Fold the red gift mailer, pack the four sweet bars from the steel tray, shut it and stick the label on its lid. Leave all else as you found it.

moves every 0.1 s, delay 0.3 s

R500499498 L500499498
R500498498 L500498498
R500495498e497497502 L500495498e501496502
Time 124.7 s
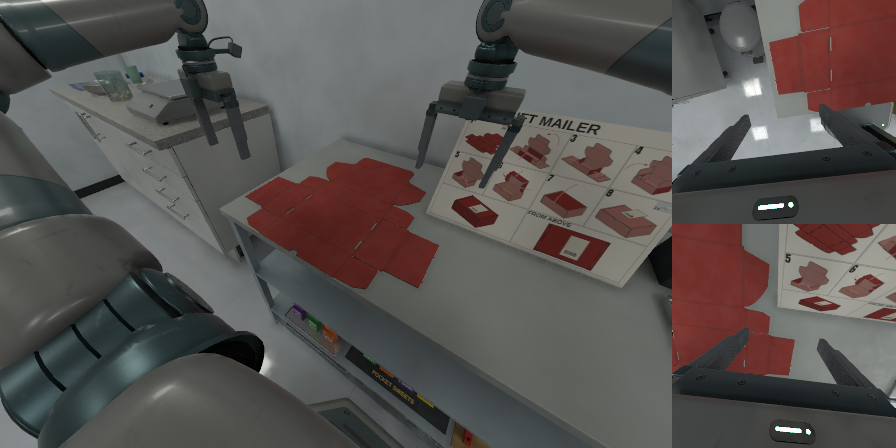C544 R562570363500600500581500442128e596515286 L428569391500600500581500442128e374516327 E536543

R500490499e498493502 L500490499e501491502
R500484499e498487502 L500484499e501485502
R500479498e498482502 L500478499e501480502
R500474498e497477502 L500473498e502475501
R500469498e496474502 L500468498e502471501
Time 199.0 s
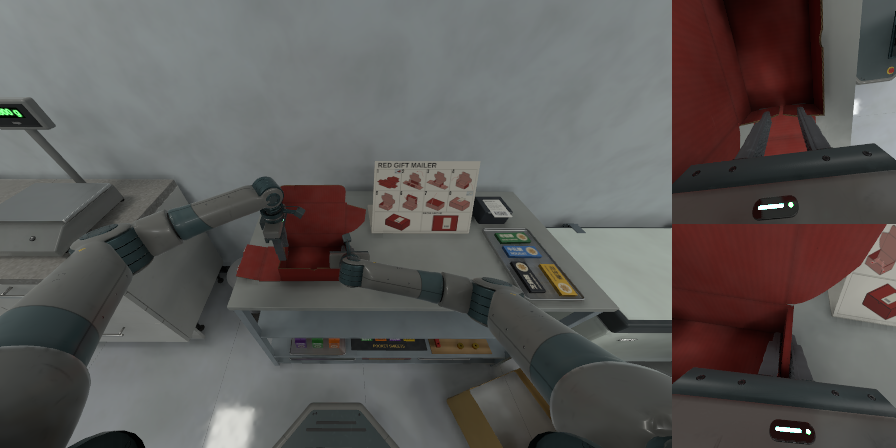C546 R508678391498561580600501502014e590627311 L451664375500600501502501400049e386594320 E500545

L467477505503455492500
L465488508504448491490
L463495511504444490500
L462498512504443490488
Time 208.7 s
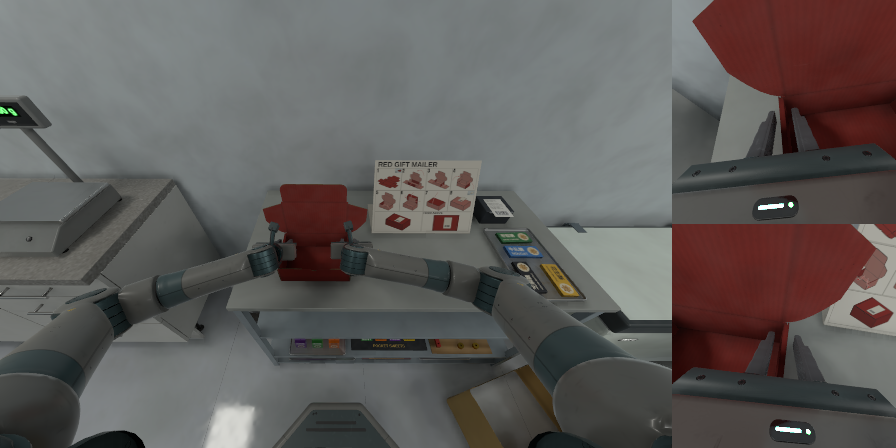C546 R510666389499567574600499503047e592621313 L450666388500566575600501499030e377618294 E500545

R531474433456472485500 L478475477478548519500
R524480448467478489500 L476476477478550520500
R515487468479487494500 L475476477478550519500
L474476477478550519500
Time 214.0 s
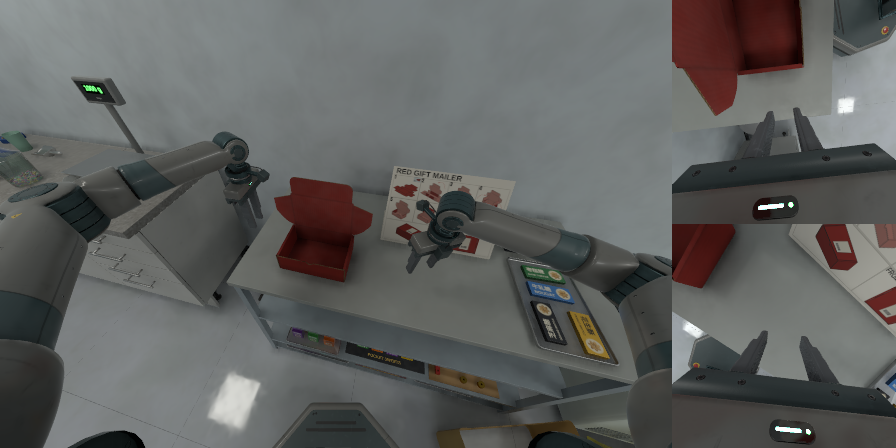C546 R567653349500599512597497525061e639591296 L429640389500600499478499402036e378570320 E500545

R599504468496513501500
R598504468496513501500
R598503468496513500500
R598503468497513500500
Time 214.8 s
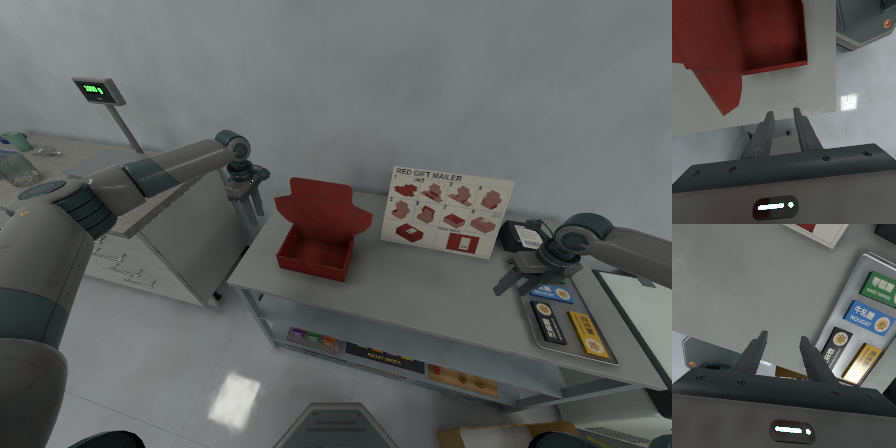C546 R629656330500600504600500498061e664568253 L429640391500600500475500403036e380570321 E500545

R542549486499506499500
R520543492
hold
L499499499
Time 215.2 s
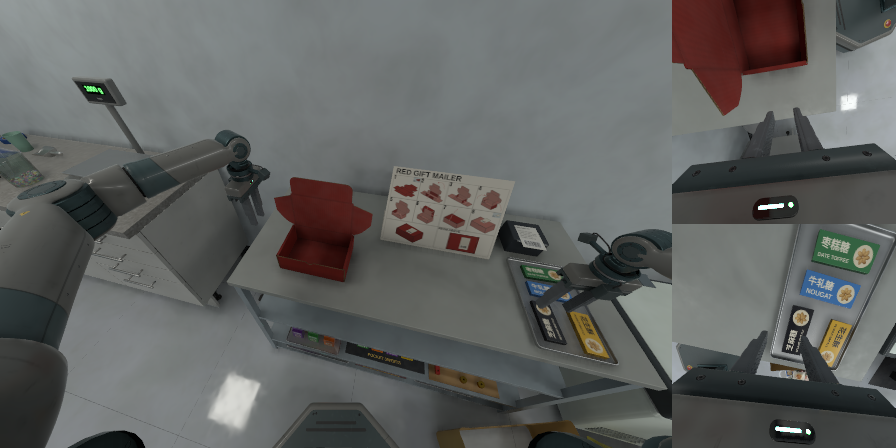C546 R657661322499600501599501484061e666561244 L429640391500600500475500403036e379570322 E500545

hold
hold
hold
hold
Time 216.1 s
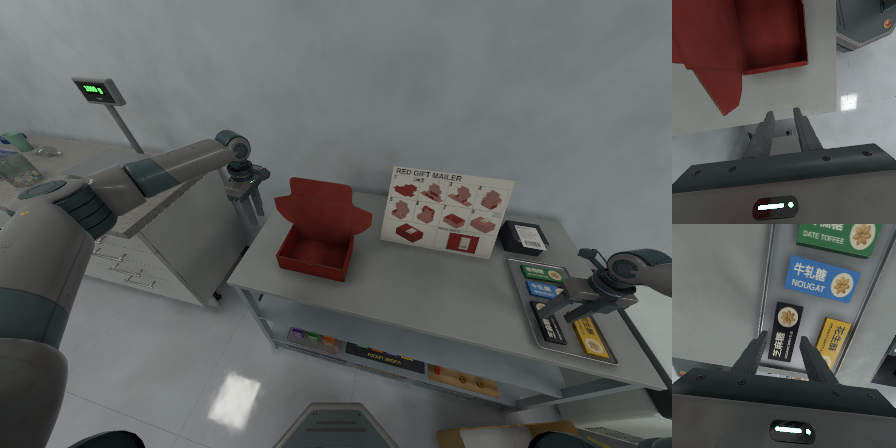C546 R662672320500600500598500482061e665564245 L429640391500600500475500403036e380570322 E500545

hold
R499498499
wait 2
R500508499500502500505
R501518499500504500500
R501524499500504500500
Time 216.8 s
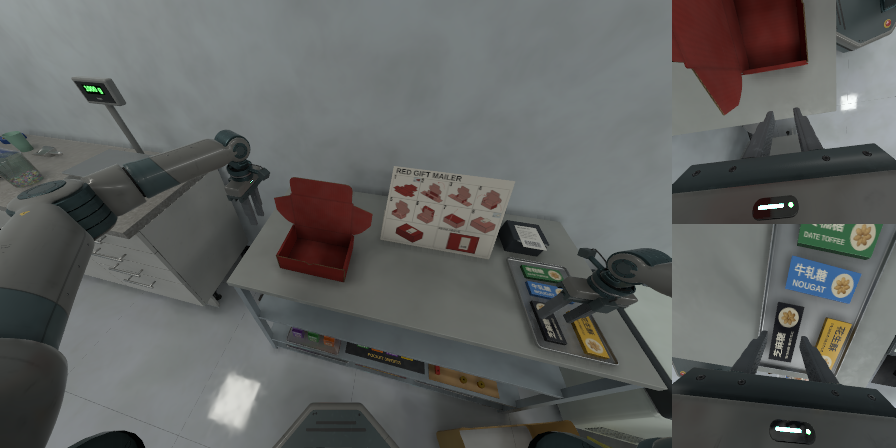C546 R662672321500600500598500482061e665564245 L429640391500600500475500403036e379570322 E500545

R501522499
R500515499
hold
hold
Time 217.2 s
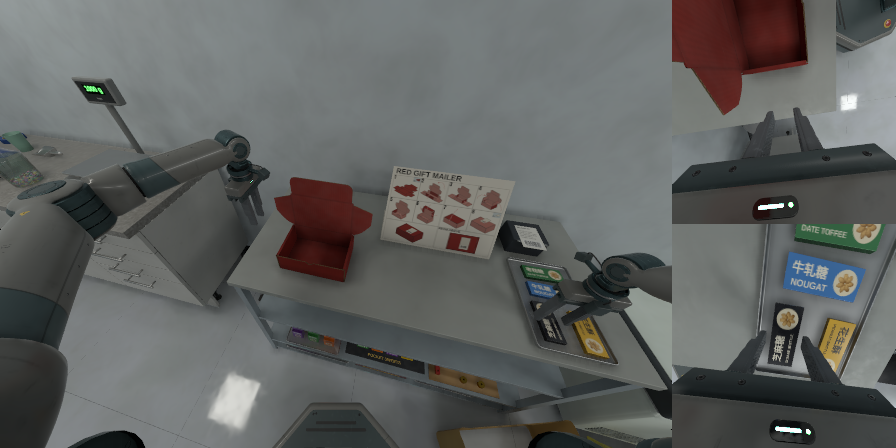C546 R662677321500600500598500479066e665566247 L429640391500600500475500403036e379570322 E500545

hold
R499499499500500500497
R499499499500500500497
R499499499500500500497
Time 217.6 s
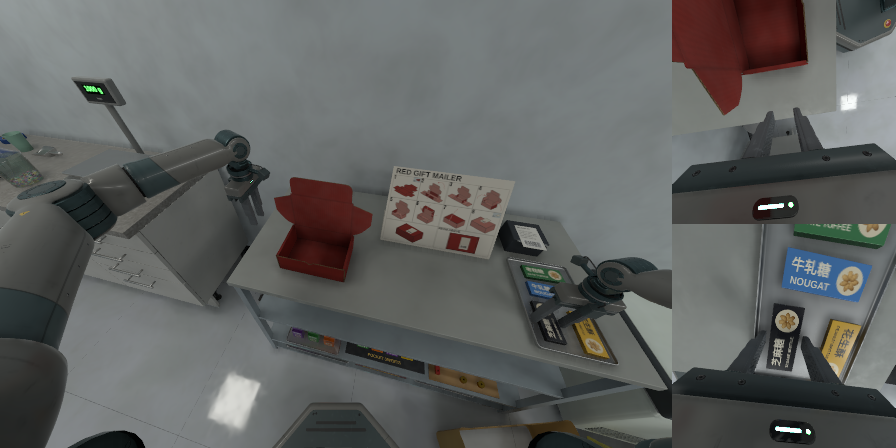C546 R662680321500600500598500478066e665568248 L429640391500600500475500403036e379570321 E500545

hold
R499498499500500500497
hold
R499498499500500500497
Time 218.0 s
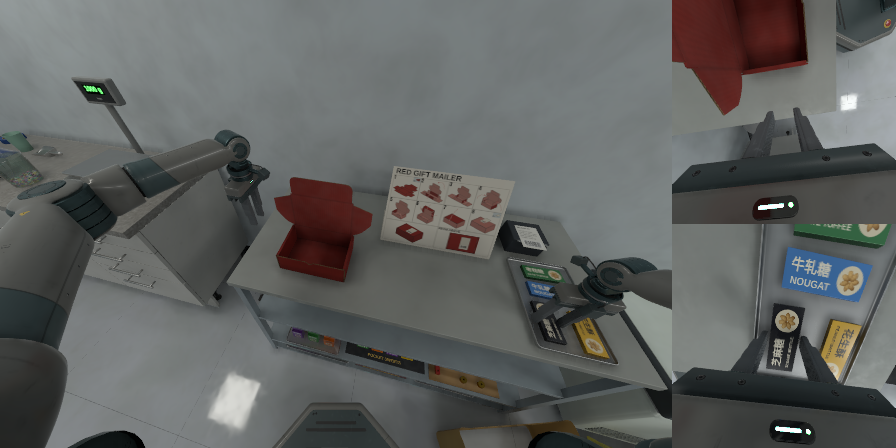C546 R662681321500600500598500478059e665568248 L429640391500600500475500403036e379570321 E500545

hold
R499499499500500500497
hold
R499499499500500500497
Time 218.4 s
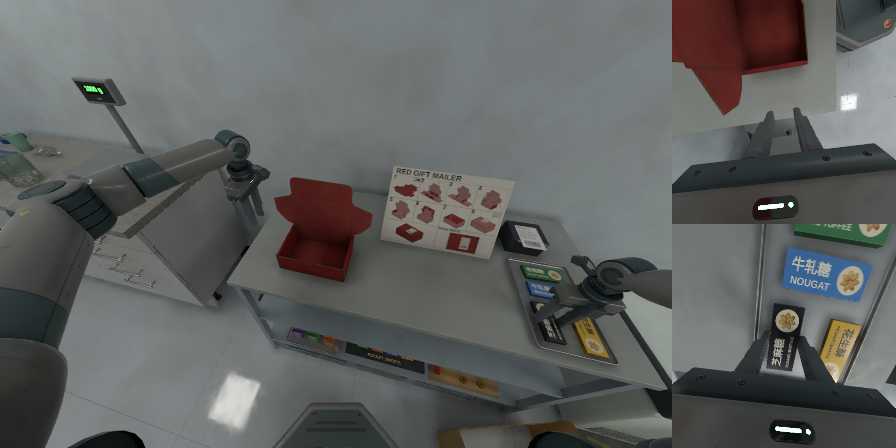C546 R662680321500600500598500478052e665568248 L429640391500600500475500403036e379570322 E500545

hold
R499499499500500500497
R499499499500500500497
R499499499500500500497
R499499499500500500497
R499499499500500500497
R499499499500500500497
R499499499500500500497
R499499499500500500497
R499499499500500500497
R499499499500500500497
R499499499500500500497
R499484499500500500497
R499458499500500500497
R493434502501500500497
R482422505501500500497
R459432511500499500497
R434452520500498500497
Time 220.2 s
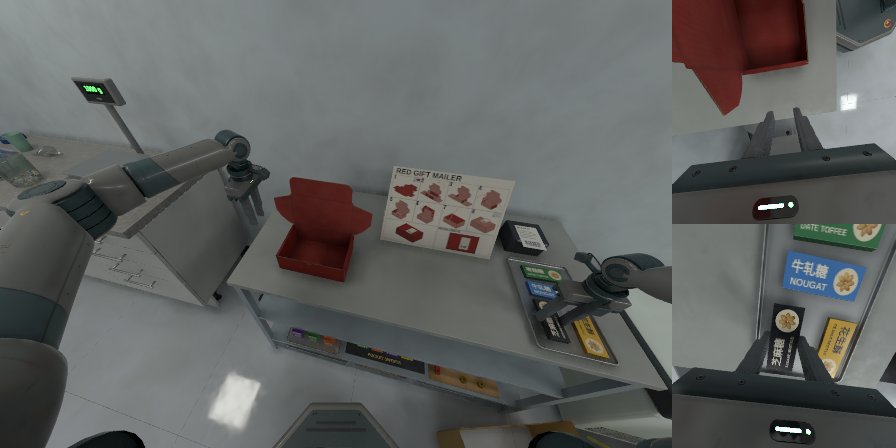C546 R662674320500600500598500478052e665566246 L429640391500600500475500403036e379570321 E500545

R414473528500497500500e495524534 L499500500
R403487532500496500500e490535550
R400494533500496500500e485540560
R399495533500496500500e479542567
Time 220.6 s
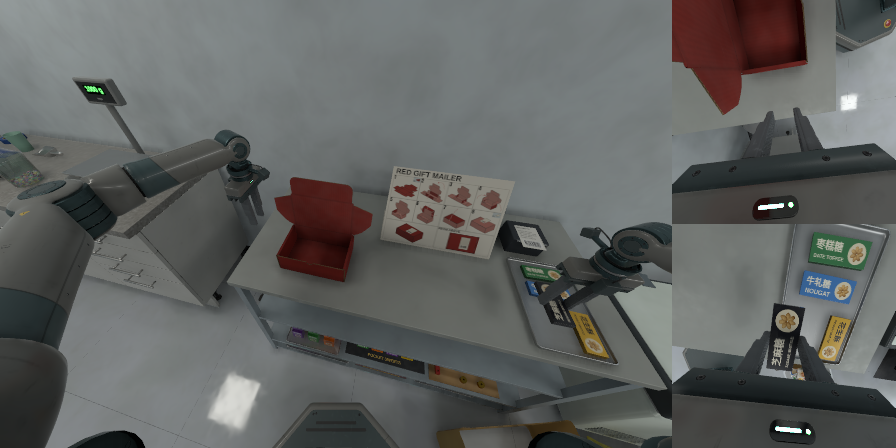C546 R649655325500600500598500479052e666560244 L429640391500600500475500403036e380570322 E500545

R398496532500496500500e473542572
R398496532500496501500
R398497532500496501500
R398497532500496501500
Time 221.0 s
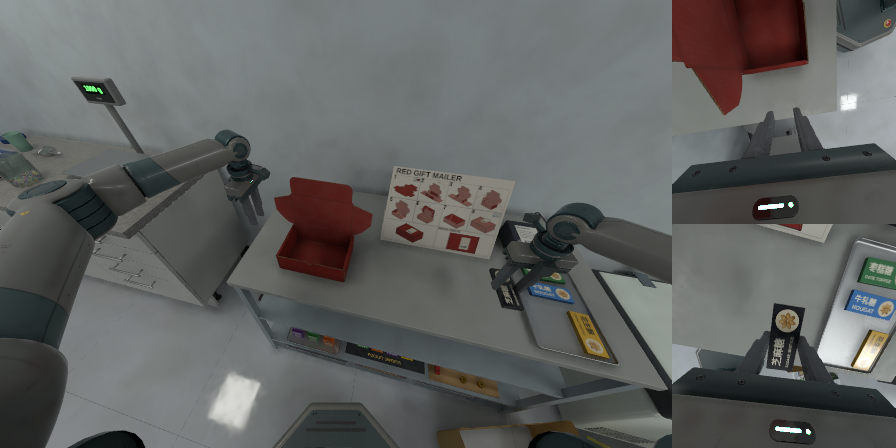C546 R618653335501600500599499483052e662571259 L429640391500600500475500403036e380570321 E500545

R398497533501496500500
R398497532501496500500
R398496532501496500500
R398496532e422519572
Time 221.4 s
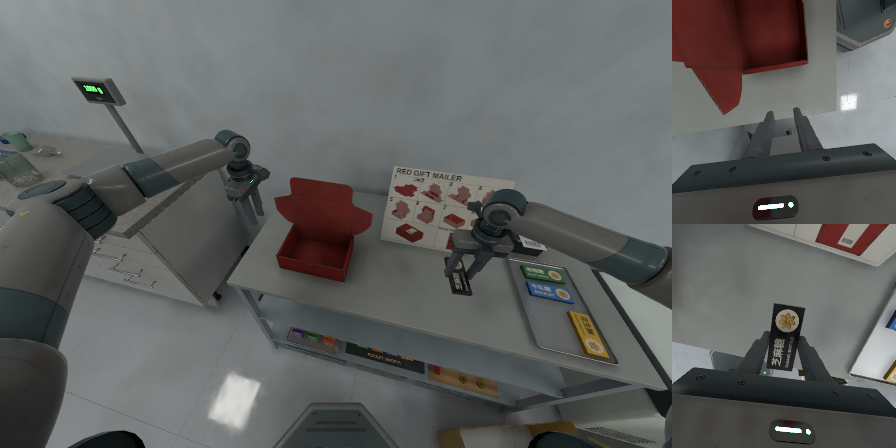C546 R587653345500600500599500487052e650584283 L429640391500600500475500403036e380570321 E500545

R398496532500497500500e417514567
R398497532501496500500e413509561
R399497532e409506554
R400497532501498501500e407503547
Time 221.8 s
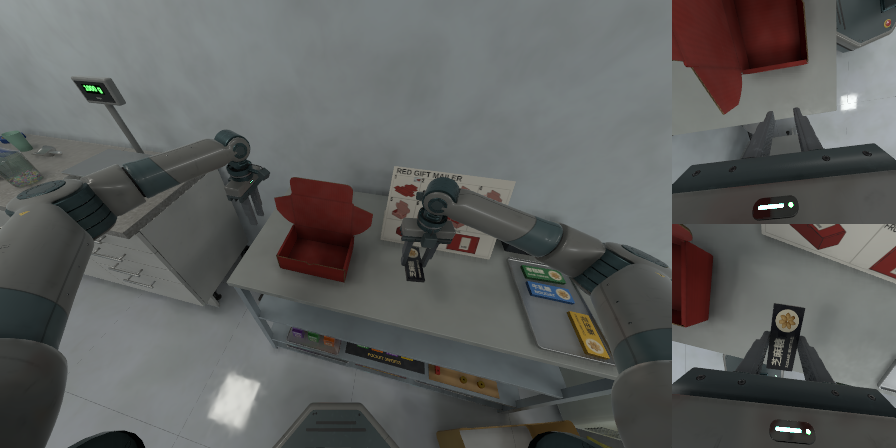C546 R556652355500600500600499491052e629593306 L429640391500600500475500403036e380570321 E500545

R404498531501501501500e407500540
R409498530501504501500e410497532
R414499529501506501500e412495525
R418499530501508501500e412492519
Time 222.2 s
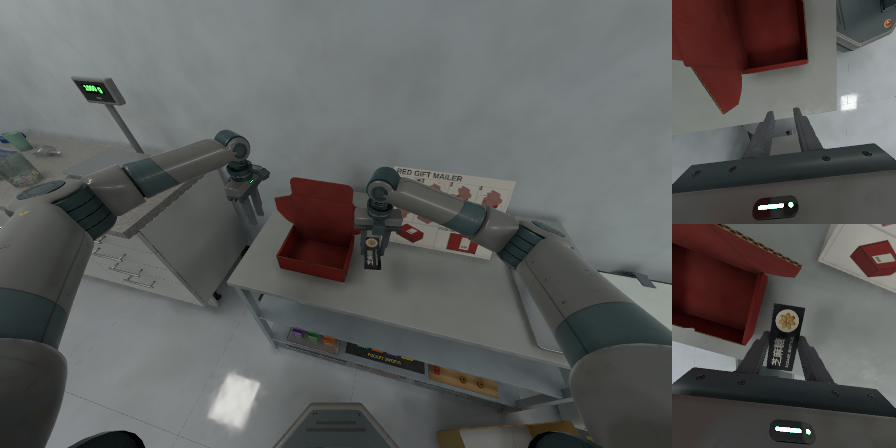C546 R524652365501600500600499494052e602596324 L429640391500600500475500403036e380570321 E500545

R419501530501510501500e410489514
R420501530501511501500
R427508527502510500500
R441520522502508500500
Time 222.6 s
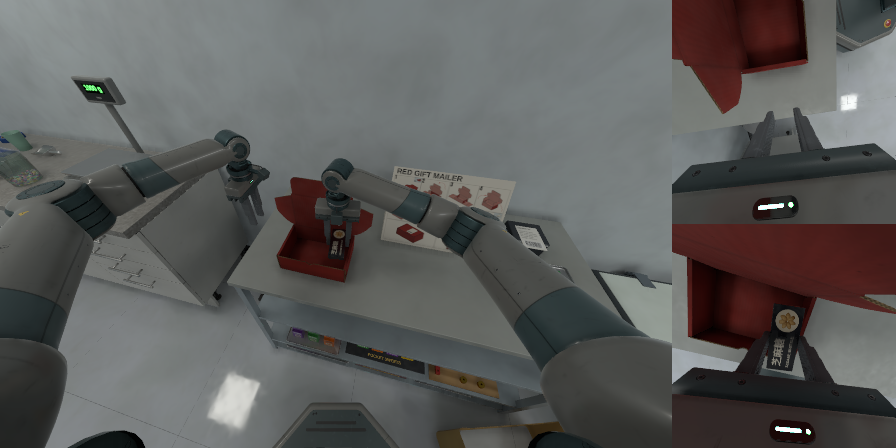C546 R497652375501600499599499488052e574594333 L430640391500600500475500403036e380570321 E500545

R460524515
R479519509502503501500
R492510504501502501500
R499503502501501501497
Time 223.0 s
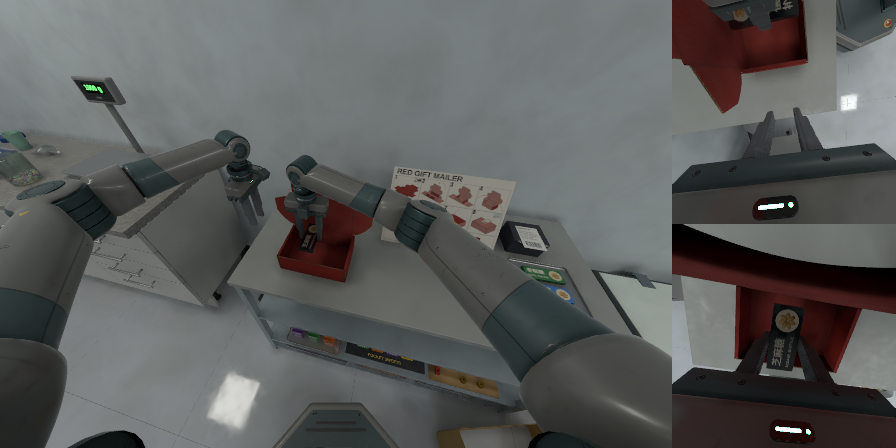C546 R474655383501600499597499478052e547590334 L430640391500600500475500403036e381570321 E500545

R501500500500501501497
R502499499500500500497
R502499499500500500497
R502499499500500500497
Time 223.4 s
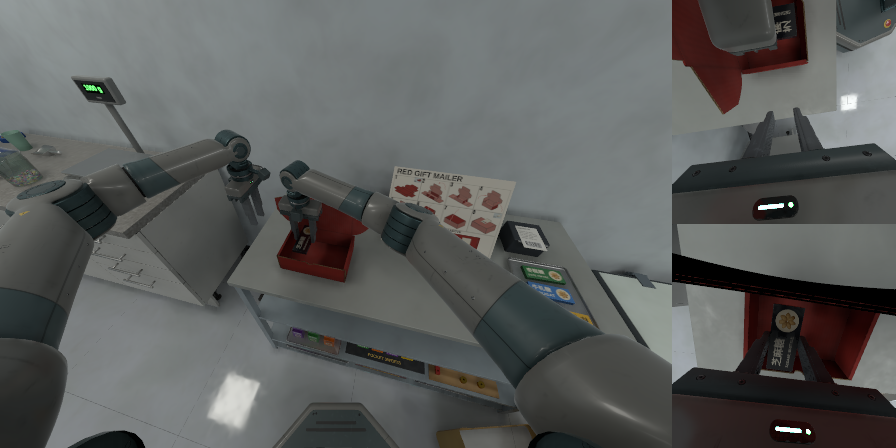C546 R470659384500600500597500476052e539591333 L430640391500600500475500403036e380570321 E500545

R501499499500500500497
R501499499500500500497
R501498498500500500497
R501498498500500500497
R501498499500500500497
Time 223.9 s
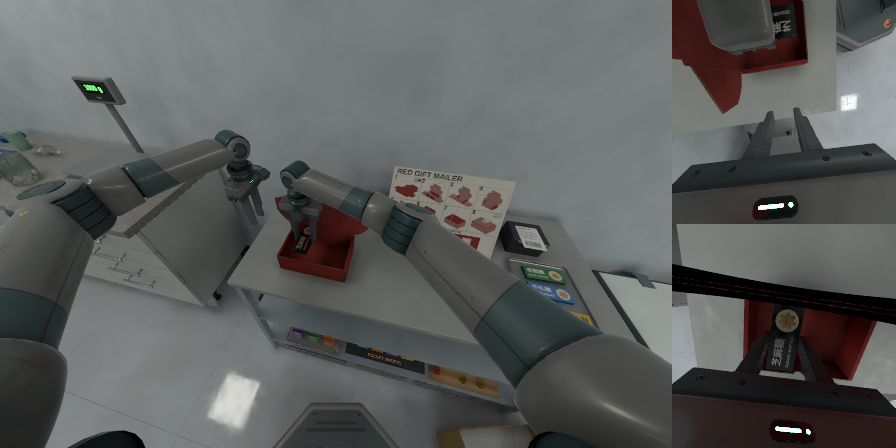C546 R471659384500600500597500476052e539591333 L430640391500600500475500403036e380570321 E500545

R501499499500500500497
R501499499500500500497
R501498498501500500497
R501498498501500500497
R502498498500500500497
R502510499500500500497
R502529499500500500497
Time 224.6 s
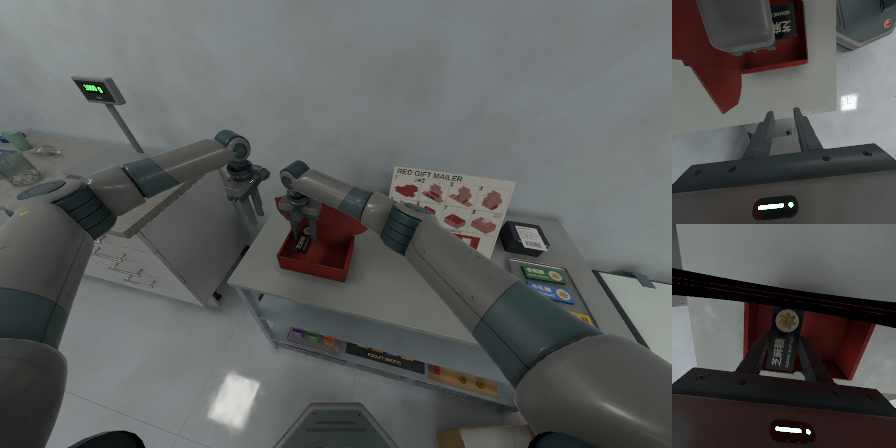C546 R470659384501600500597499476052e539591333 L430640391500600500475500403036e380570321 E500545

R502546498500500500497
R502554497
R502549498
R502538498
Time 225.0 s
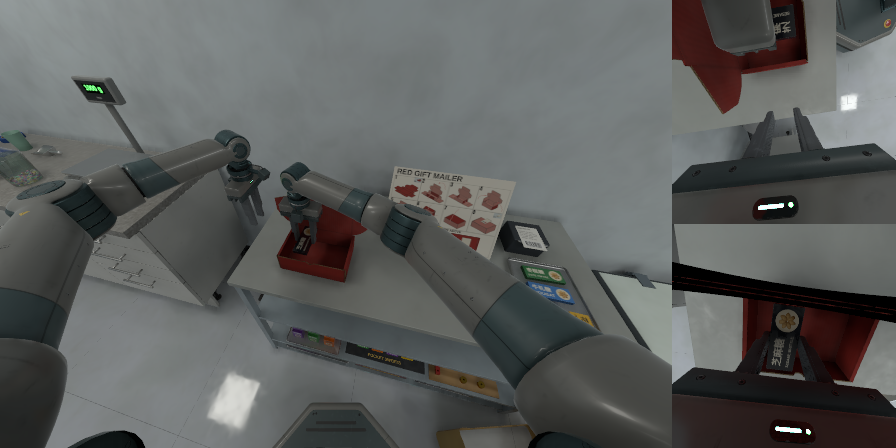C546 R471662385501600500597499476052e538592332 L430640391500600500475500403036e380570321 E500545

R502524498501500501497
R501512498501500501497
R501504499501500500497
R501500499500500500497
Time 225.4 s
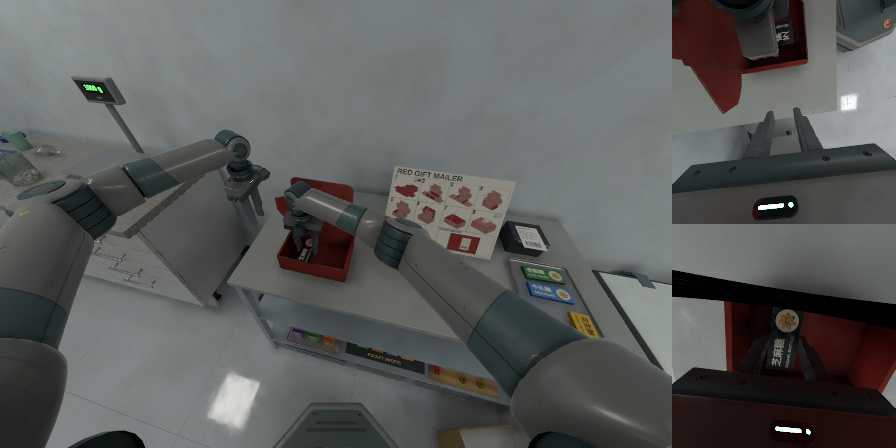C546 R471678384501600500597499476052e535599329 L430640391500600500475500403036e380570321 E500545

hold
hold
hold
R501500499500500500511
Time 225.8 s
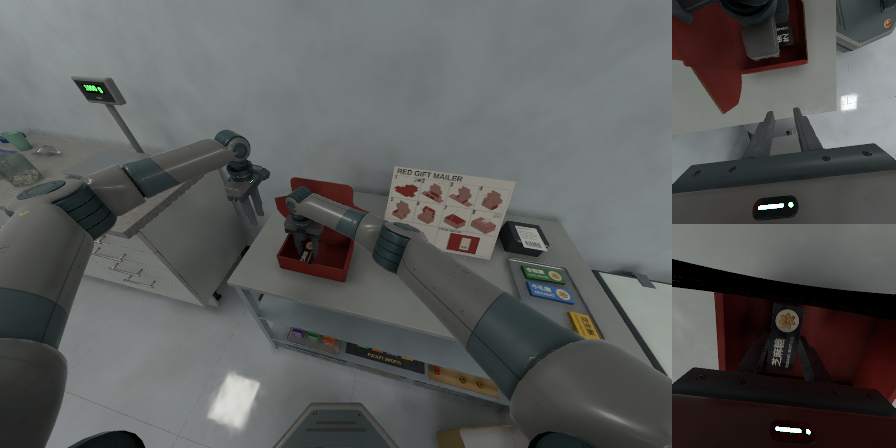C546 R471681384500600500597500476052e534601328 L430640391500600500475500403036e380570321 E500545

hold
hold
hold
R501484498e503491504
R501458498e510481511
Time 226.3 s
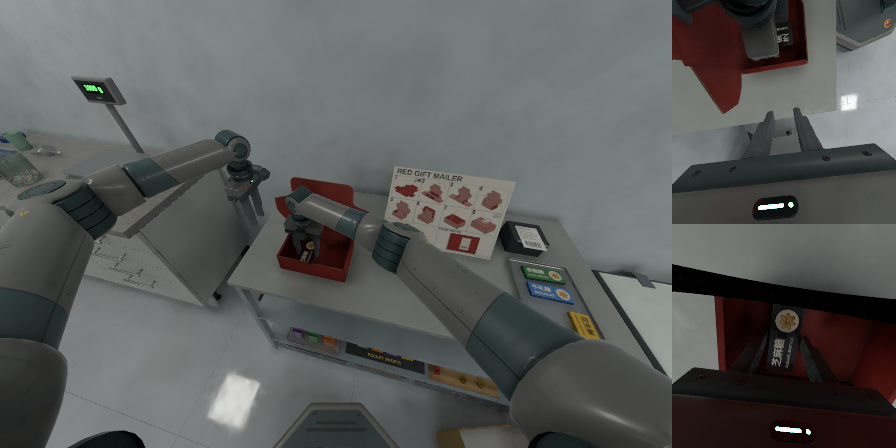C546 R471681384500600500597500476063e534601328 L430640391500600500475500403036e380570321 E500545

R504435498e518473515
R509421496500498500500e523468517
R528429491500494500500e541476516
R553449483499487500500e566489511
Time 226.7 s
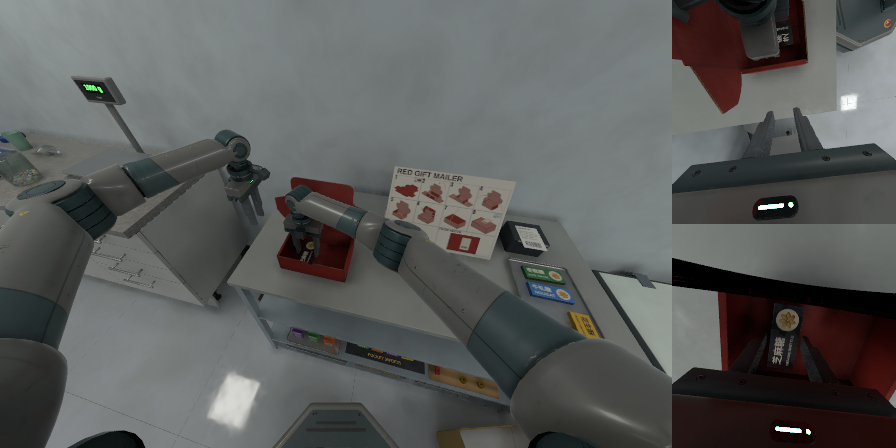C546 R471677384500600500597500476063e536599329 L430640391500600500475500403036e381570321 E500545

R578470476499482500500e588501504
R594484472499478500500e599507496
R600491469499477500497e602506488
R601495468499478500500e600504481
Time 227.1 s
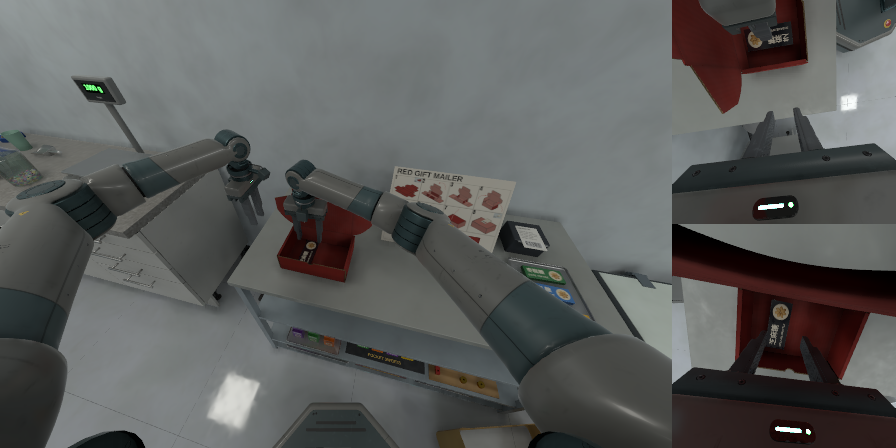C546 R477656383500600501598500481063e549592334 L430640391500600500475500403036e381570321 E500545

R600497466499482499500e597502474
R600499465499488499500e593499468
R600501465
R600502464498500499500
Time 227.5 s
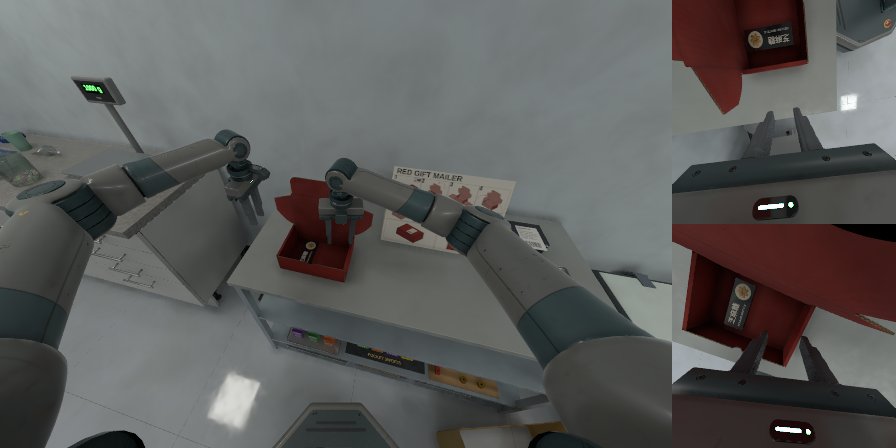C546 R506652375500600501600500504060e580593332 L430640391500600500475500403036e380570321 E500545

R600503463498504500500
R599503462499507500500
R598504462499508500500
R597503462499508499500
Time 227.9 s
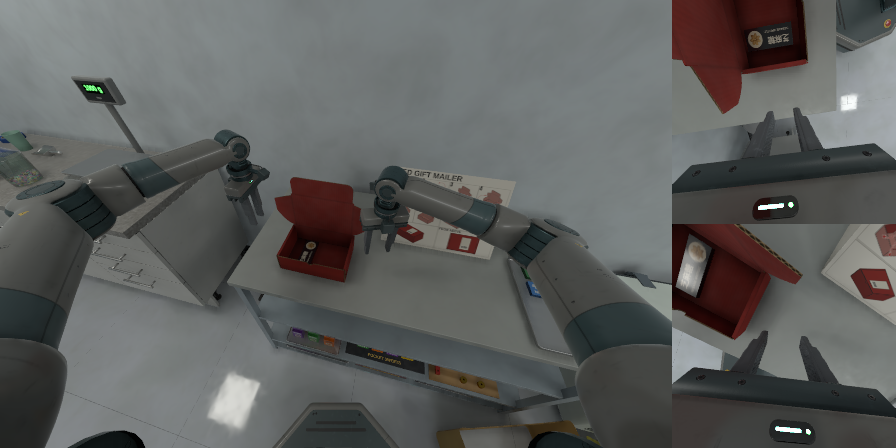C546 R536652365500600501599500514060e610593321 L429640391500600500475500403036e380570321 E500545

R597503463499507499500
R597503463499507499500e560474429
R597502463500508499500e554470427
R597502463500508499500e548466426
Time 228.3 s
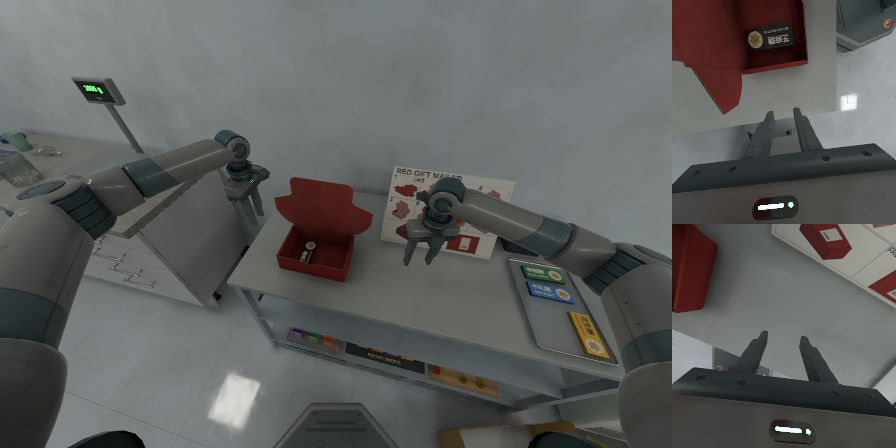C546 R567653354500600501600500506060e635591302 L429640391500600500475500403036e380570321 E500545

R596502463500508500500e540464428
R596502463500508500500
R596502464500508500500
R597502464500508499500
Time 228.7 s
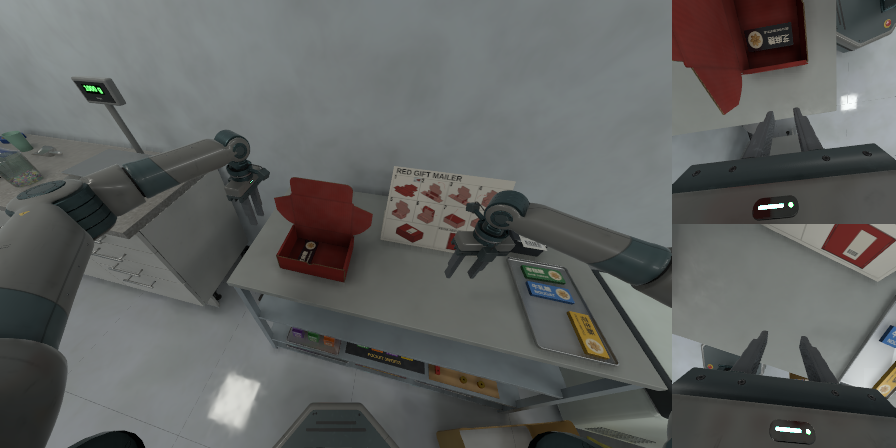C546 R597654343500600500600500498060e653582279 L429640391500600500475500403036e380570321 E500545

R596501464500507499500
R596501464500507499500
R596501463500508499500
R596501463500508499500
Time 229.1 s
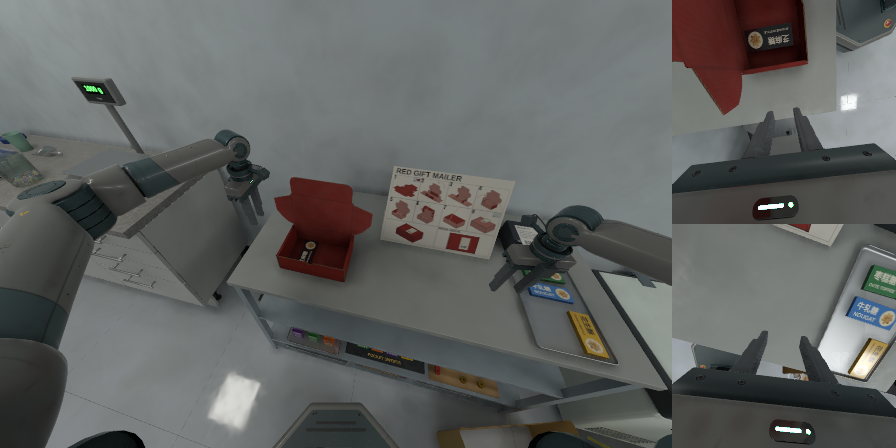C546 R627655333500600500599500489060e663570257 L429640391500600500475500403036e379570321 E500545

R595505464500508499500
R592511465500507499500
R577525471500506499500
R554543480
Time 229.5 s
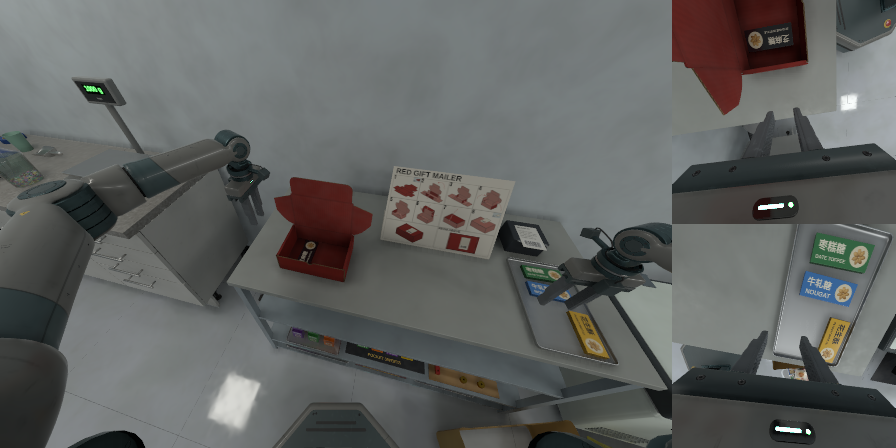C546 R657656322500600500598500481060e666559243 L429640391500600500475500403036e379570322 E500545

R530547488
R512535494
R503518497501501499500
hold
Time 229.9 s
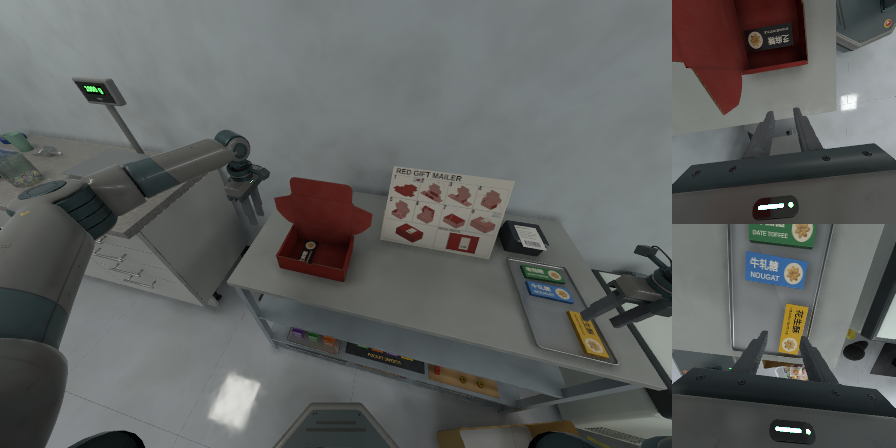C546 R683663313499600500597501475060e666556239 L429640392500600500475500403036e379570322 E500545

hold
hold
hold
R498512500
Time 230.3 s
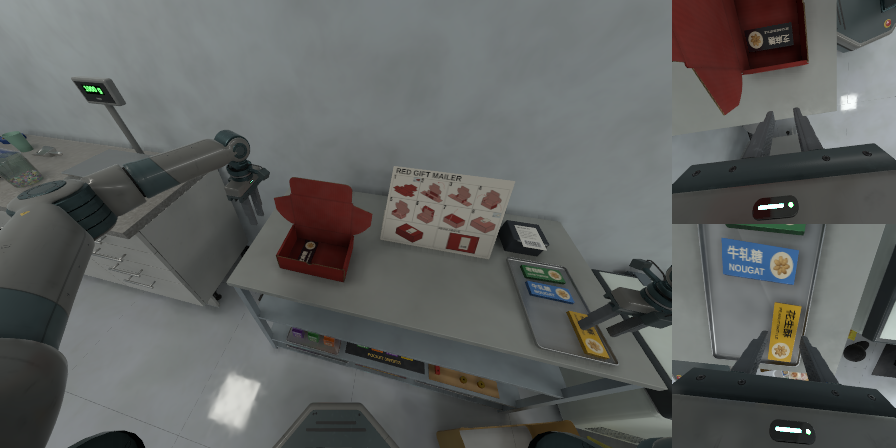C546 R686672312500600500596500474060e666560241 L429640391500600500475500403036e379570321 E500545

R496523501
R494523501
R494515501
R495506500
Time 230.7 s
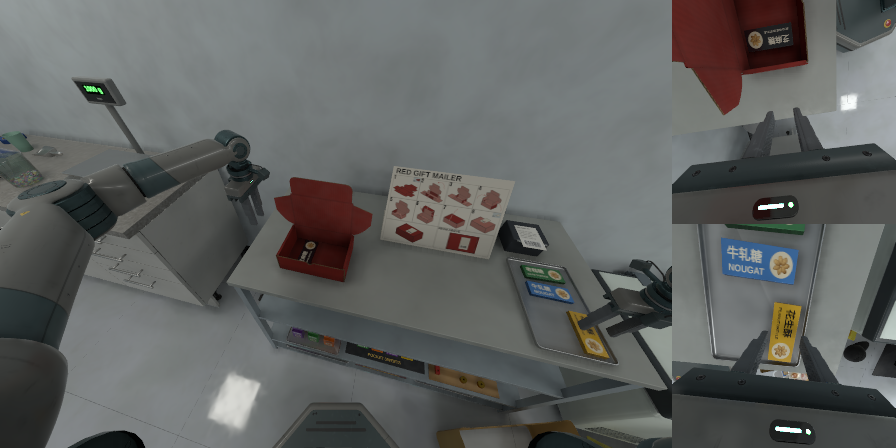C546 R686673312500600501596500474060e666560242 L429640391500600500475500403036e379570322 E500545

R496502499
R497502499
R498504499
hold
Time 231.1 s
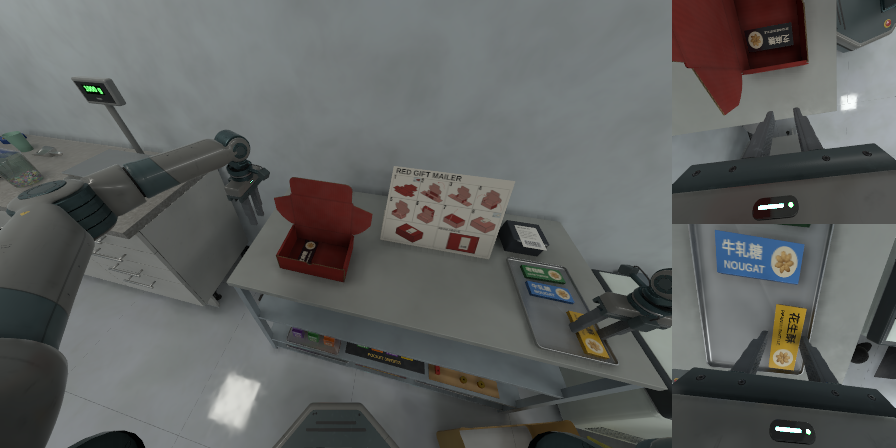C546 R685679312500600500596500474060e665563244 L429640391500600500475500403036e379570321 E500545

hold
hold
R499498499500501500497
R499498499500501500497
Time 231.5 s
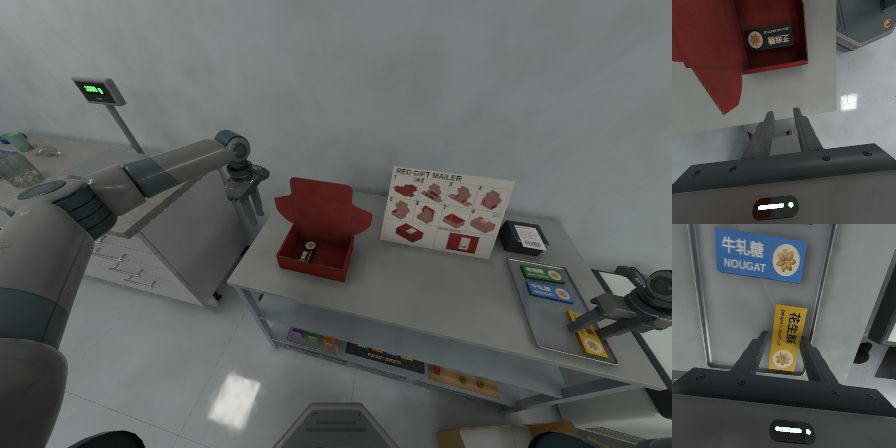C546 R684680312500600500596500474060e665564244 L429640391500600500475500403036e379570322 E500545

R499498500500500500497
hold
R499499500500500500497
hold
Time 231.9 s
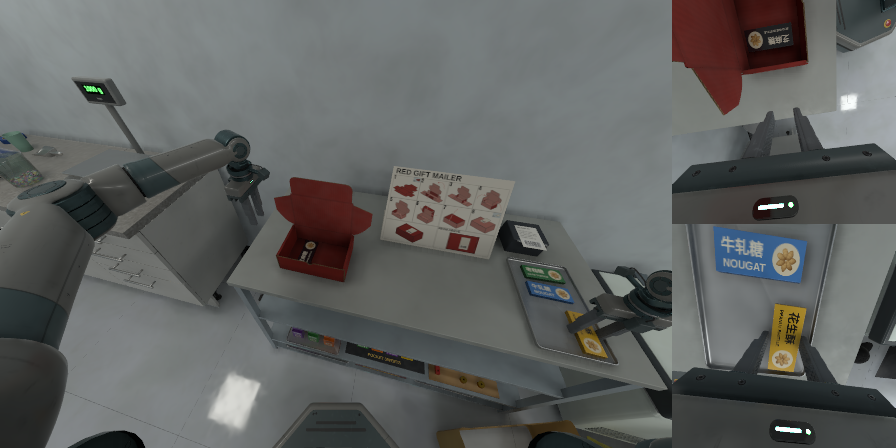C546 R684681312500600500596500473057e665564244 L429640391500600500475500403036e379570322 E500545

R499499499500500500497
hold
hold
R499499499500500500497
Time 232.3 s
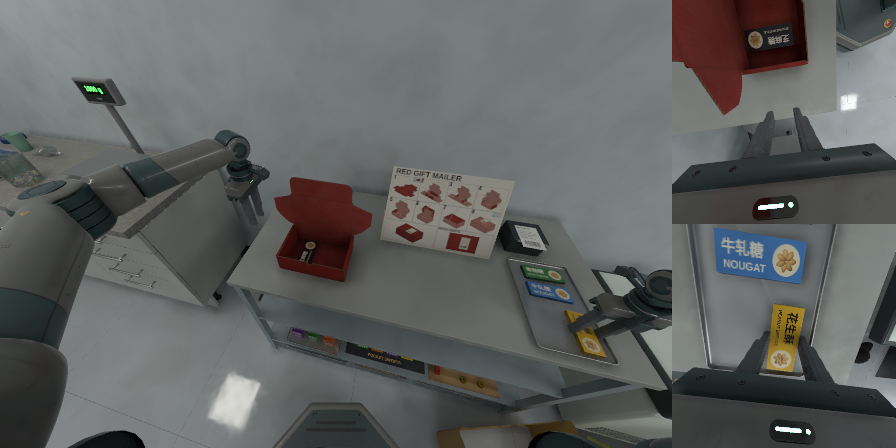C546 R684681313500600500596500473052e665564244 L429640391500600500475500403036e379570322 E500545

R499499499500500500497
R499499499500500500497
R499499499500500500497
R499499499500500500497
R499499499500500500497
R499499499500500500497
R499499499500500500497
R499499499500500500497
R499499499500500500497
hold
R499499498
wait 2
R499472498
R497446499
R489425503
R474423507500499500500
R448441516500498500500
R425463524500497500500
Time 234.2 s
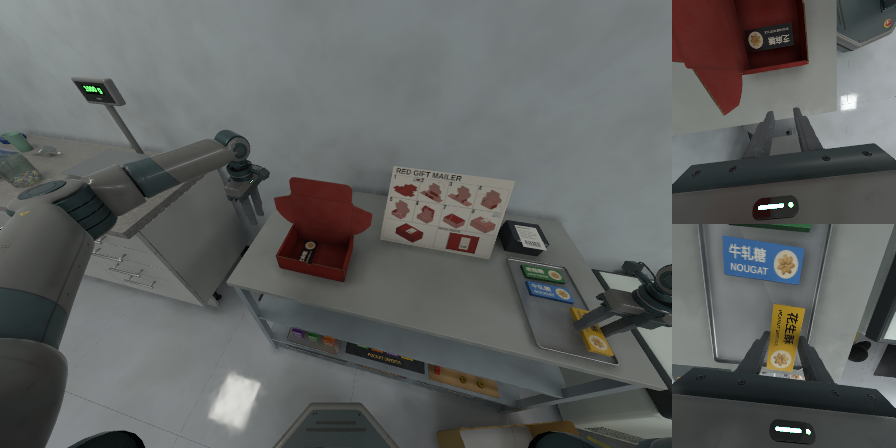C546 R683672312500600500596500473052e665561242 L429640391500600500475500403036e379570321 E500545

R409482530500496500497
R403491532500496500497
R401495532500496500497
R400496532500496501497e492537550
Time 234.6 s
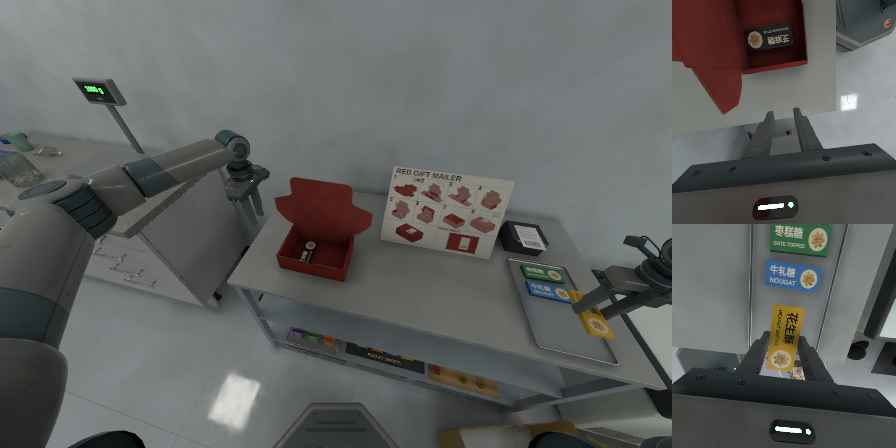C546 R668655318501600500597500475052e666554238 L429640392500600500475500403036e380570322 E500545

R400497532500496501497
R400496533500496501497
R400496533500496500497
R400497532500496500497
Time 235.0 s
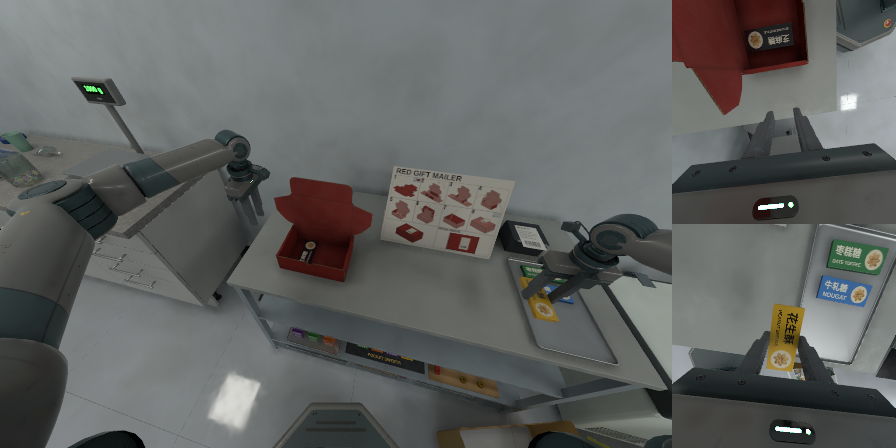C546 R637654328501600500598499479052e665563248 L429640391500600500475500403036e380570322 E500545

R400497532500496500497
R400497532500496501497e455538579
R400497532500496501497e447534580
R400497532501496501497e439530579
